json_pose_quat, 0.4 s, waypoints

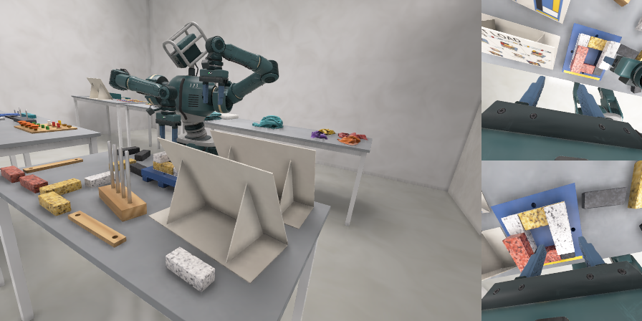R 415 84 180, 1 0 -100, -26 -97 0, 63. L 416 291 374, 1 0 -100, -24 -97 0, 63. Base. Camera 1346 664 432, -93 -23 -29, -27 96 8
{"right": {"position": [0.415, 0.084, 0.180], "rotation": [0.001, -0.992, 0.129, -0.004], "gripper": 0.063}, "left": {"position": [0.416, 0.291, 0.374], "rotation": [0.002, -0.992, 0.123, -0.004], "gripper": 0.063}, "base": [0.000, 0.000, 0.000]}

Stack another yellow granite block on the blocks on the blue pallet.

{"base": [-0.022, -0.005, -0.062]}
